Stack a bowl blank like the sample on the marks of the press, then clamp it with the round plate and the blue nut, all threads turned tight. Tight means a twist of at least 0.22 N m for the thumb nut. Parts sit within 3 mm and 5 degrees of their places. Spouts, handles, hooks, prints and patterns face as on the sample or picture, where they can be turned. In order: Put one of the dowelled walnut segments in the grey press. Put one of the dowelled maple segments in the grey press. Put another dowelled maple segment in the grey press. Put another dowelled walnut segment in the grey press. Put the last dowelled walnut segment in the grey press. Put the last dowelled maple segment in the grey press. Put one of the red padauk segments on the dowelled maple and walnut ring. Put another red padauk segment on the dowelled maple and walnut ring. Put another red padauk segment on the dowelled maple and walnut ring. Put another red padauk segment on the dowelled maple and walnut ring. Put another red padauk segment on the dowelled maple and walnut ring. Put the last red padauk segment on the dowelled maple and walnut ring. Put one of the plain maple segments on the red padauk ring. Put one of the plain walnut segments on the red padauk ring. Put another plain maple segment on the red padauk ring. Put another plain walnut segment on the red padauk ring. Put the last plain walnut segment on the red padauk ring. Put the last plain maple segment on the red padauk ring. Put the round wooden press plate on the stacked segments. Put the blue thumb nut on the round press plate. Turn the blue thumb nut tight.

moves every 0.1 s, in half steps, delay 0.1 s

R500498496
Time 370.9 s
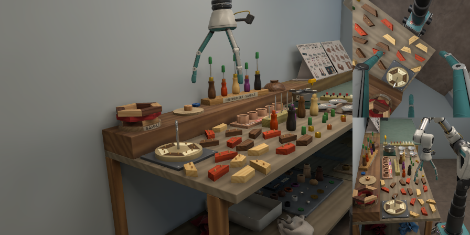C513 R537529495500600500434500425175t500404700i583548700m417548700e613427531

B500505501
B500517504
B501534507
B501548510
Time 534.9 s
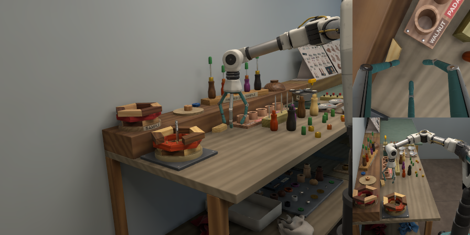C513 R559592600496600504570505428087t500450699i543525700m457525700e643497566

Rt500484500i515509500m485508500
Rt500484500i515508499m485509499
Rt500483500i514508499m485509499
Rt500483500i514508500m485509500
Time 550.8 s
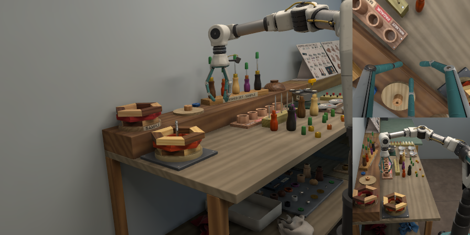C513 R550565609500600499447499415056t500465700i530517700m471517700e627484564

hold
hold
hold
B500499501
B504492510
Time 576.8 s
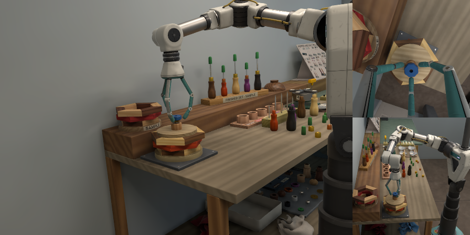C513 R496565531500600500576500435049t500469699i527515699m473516699e569475579

R502498496500360500500
R500496496500362502500
R502498498500362500500
R502498498500362500500
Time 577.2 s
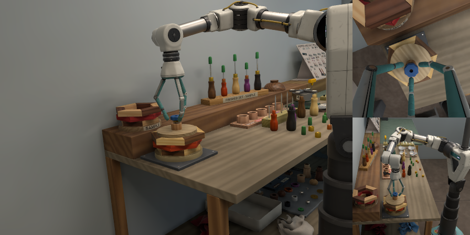C513 R496565531500600500600500507049t500469699i527515699m473516699e569478579

R502498498502360500500e502514506
R500496496500360502500
R502498496500360500500
R502498498500362500500
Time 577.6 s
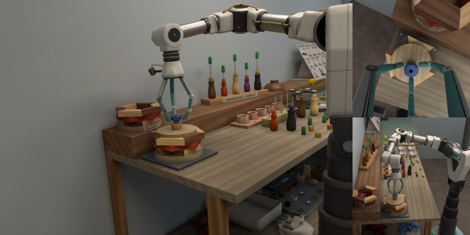C513 R496565531500600500565500576049t500469699i527515699m473516699e569480580

R500498498500362500500
R500498498500362500500e502510504
R502498496500360500500
R502498498500360500500
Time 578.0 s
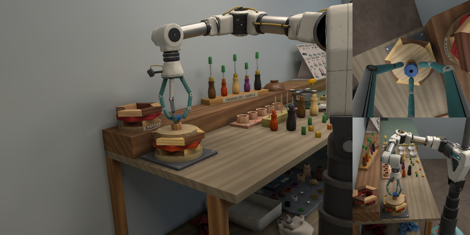C513 R496565531500600500484500599049t500469699i527515699m473516699e569482580

R502498496500360500500
R500498498500362500500
R500498498500362500500
R502498498500362500500e502510504
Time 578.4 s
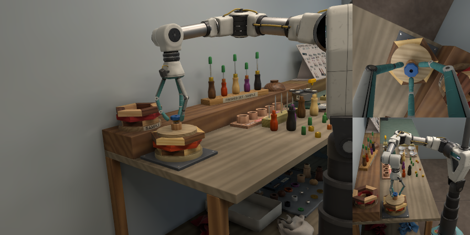C513 R496565531500600500425500566049t500469699i527515699m473516699e569485581

R502498498500364500500
R502496496500380500500
R502498496500404500500
R500498496500440500500
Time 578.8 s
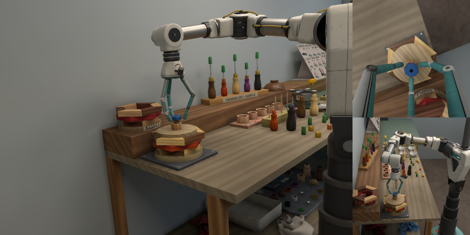C513 R496565531500600500400500494049t500469699i527515699m473516699e569486581

hold
hold
hold
hold
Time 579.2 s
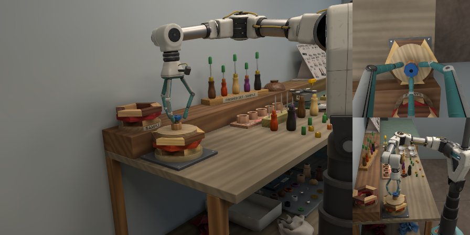C513 R496565531500600500402500481049t500469699i527515699m473516699e569487581

R502498498t500502500i498499500m502499500
Rt500505500i496498500m504498500
hold
Rt500505500i496498500m503498500
Rt500505500i496498500m503498500
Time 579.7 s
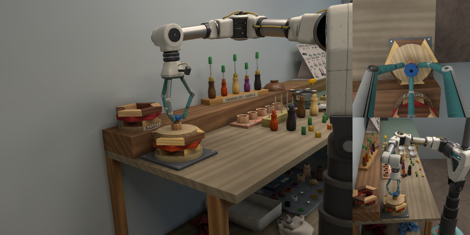C513 R496565531500600500402500481038t500475700i522513699m478513699e569487581

Rt500505500i496498500m503498500
Rt500499500i501500500m499500500
Rt500512496i485491495m514492495
Rt500524491i470482487m529483488
Rt500533487i459476480m540477481
R500496496502502500500
R500496496502522500500t500528490i464478484m534480485
R500496496500548500500t500521494i472482489m526484490
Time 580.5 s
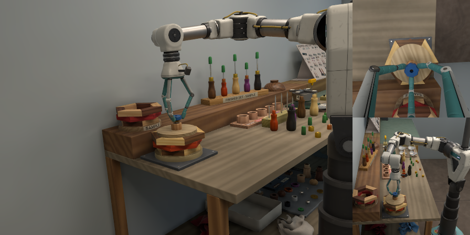C513 R496566531500600500401500483033t500478698i520513699m481512698e569487581

R500496496500586500500t500523492i470481487m528483488e504492502
R500498496500616500500t500527491i466479485m532481486
R500498496500636500500t500525491i468480486m530482487
R500498496500644500500t500522493i472483489m526484490
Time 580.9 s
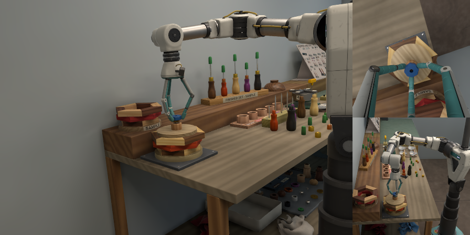C513 R496566531500600500404500529033t500477698i521512699m480512698e569485581

R500496498500646500500t500525491i468480486m530482487e502490500
R500496498502646500500t500528490i464478484m534480485
R500496498502648500500t500532488i460476481m538478482
R500498498502648500500
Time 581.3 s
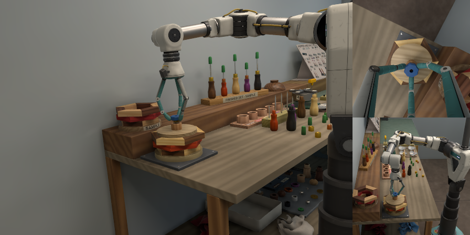C513 R496566531500600500464500593033t500477698i520512699m481512698e569483581

R500498498500648502500e504486500
R500498498500648502500t500531488
R500496498500648500500
R500496498500648500500
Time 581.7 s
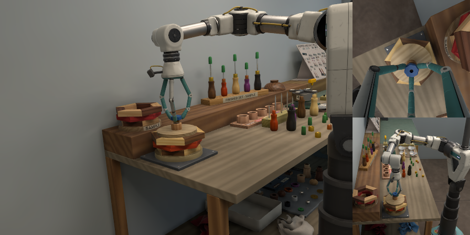C513 R496566530500600500545500589033t500478698i520513699m481512698e569481580

R500496500500648500500e500486496
R502496500500646500500
R502496498500646500500
R502498498500648500500e502482496
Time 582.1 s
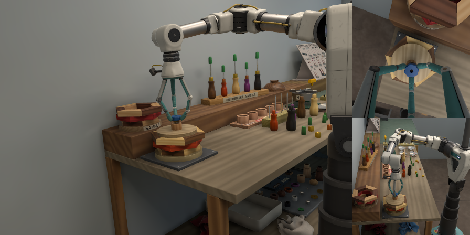C513 R496566530500600500593500538033t500478698i520513699m480512698e569479580

R502496498500648500500
R502496498500648500500t500527490i464477483m534479484
R502496498500648500500t500523493i470480487m528483488
R502496498500648500500t500521493i472482488m526484489
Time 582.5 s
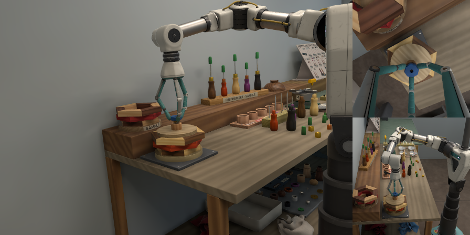C513 R496566531500600500590500457033t500478698i521512699m481512698e569476579

R502496498500646500500e500478492
R502498498500646500500
R502498498500646500500
R502496498500648500500
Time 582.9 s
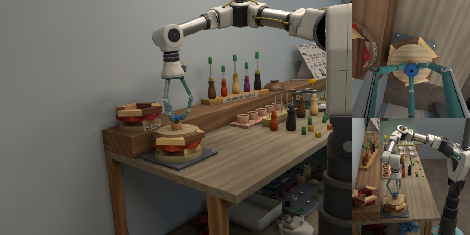C513 R496566531500600500530500405034t500477698i521512699m480512698e569472577

R502498496500648500500
R502496496500644500500
R502496496500624500500e498478488
R502496496500600500500
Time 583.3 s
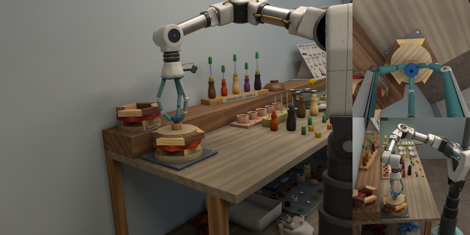C513 R496566531500600500444500417034t500477698i521512699m480512698e569469576

R502496496500562500500
R502498496500532500500
hold
hold
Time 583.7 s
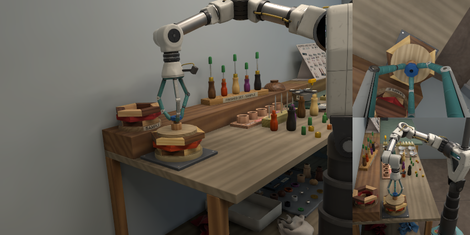C513 R496566531500600500424500435034t500477698i521512699m480512698e569467575

hold
R502496496502496500500t500516496i478486492m520488493
R502496496502490500500t500506499i493495498m507496498
R502496496500480500500t500499500i501500500m499500500
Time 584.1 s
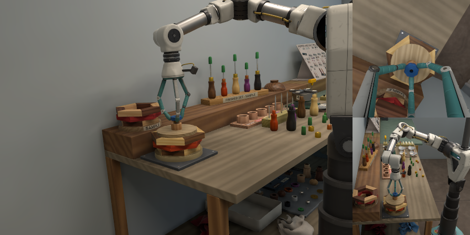C513 R496566531500600500426500433035t500476699i521513699m479512699e569466575

R502498498500464500500t500499500i501500500m499501500
R500498498500432500500t500499500i502500500m500501500
R500498498500400500500t500498500i502501500m500502500
R500498498500376500500t500496500i503502500m498503500
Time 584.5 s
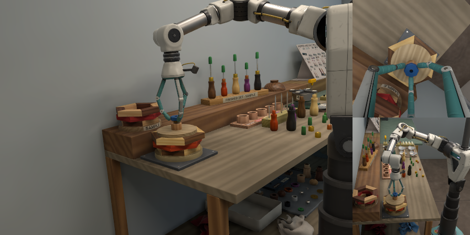C513 R496566531500600500449500414040t500474699i523513699m478513699e569469576

R500498498500366500500
R502498498502362500500i502501500m497501500e500524510
R502498498502362500500t500499500i502501500
R502498496500360500500t500498500m498500500
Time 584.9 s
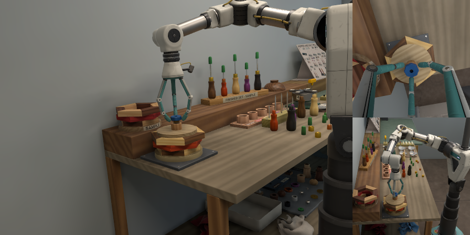C513 R496566531500600500532500405047t500470699i526516699m474515699e569472577

R502498496500362500500
R500498498500362500500e502516508
R500498498500362500500
R502498498500360500500t500500501m499501501
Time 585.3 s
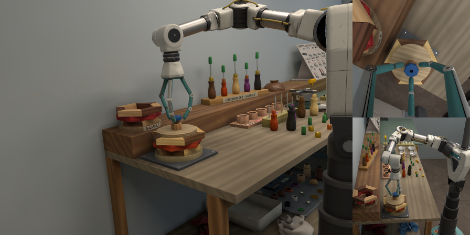C513 R496566531500600500589500455049t500469699i527516699m473515699e569475578

R502498496500360500500
R502498498500360502500
R502498496500362500500
R502496496500362500500e504516508
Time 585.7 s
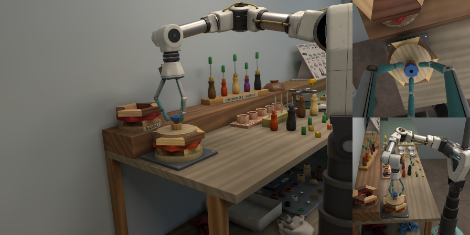C513 R496566531500600500595500531050t500469700i527516699m472516700e569479580

R500496496500362500500
R500498498500360500500
R502498498500360500500
R502498498500360500500e500516504
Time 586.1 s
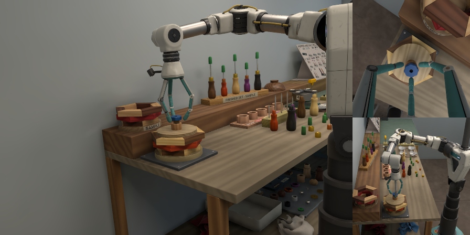C513 R496566531500600500554500584050t500469700i527516699m472516700e569481580

R502498496500362500500
R502498496500362502500
R502498496500362502500
R502498498500362500500e502510504
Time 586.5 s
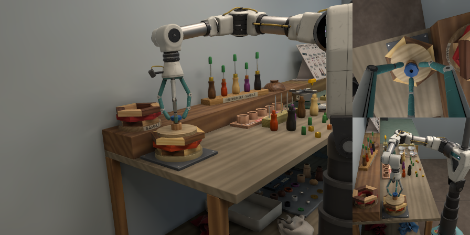C513 R496566531500600500471500596050t500469700i527516699m472516700e569484581

R500498498500362500500
R500498498500360500500
R500498498500360500500
R502498498500360500500
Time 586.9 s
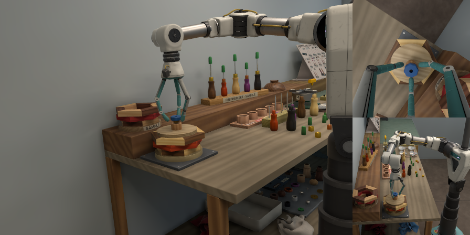C513 R496566531500600500417500555050t500469700i527516699m472516700e569485581

R502498498502364500500e500510502
R502498496502382500500
R502498496500404500500
R500498496500440500500
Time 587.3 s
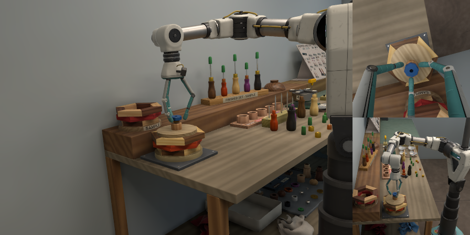C513 R496566531500600500401500490050t500469700i527516699m472516700e569487581

hold
hold
hold
hold
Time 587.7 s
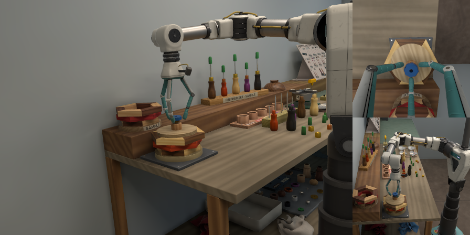C513 R496566531500600500403500477050t500469700i527516699m472516700e569487581

Rt500504500i498499501m503498500
Rt500506500i496498501m505497500
Rt500506500i496497500m505497500
Rt500506500i495497500m505497500
Rt500501500i495497500m505497500
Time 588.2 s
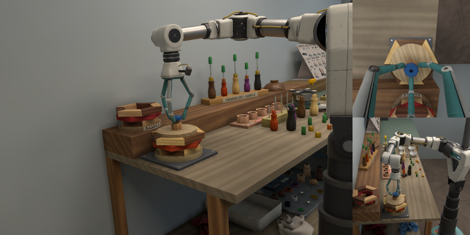C513 R496566531500600500403500477039t500474700i523513700m477513700e569487581

Ri495497500m505497500
Rt500514496i485491495m515491495
Rt500527490i471483487m529483487
R502498498500502500500t500536485i459477479m541477479
R502496496500522500500
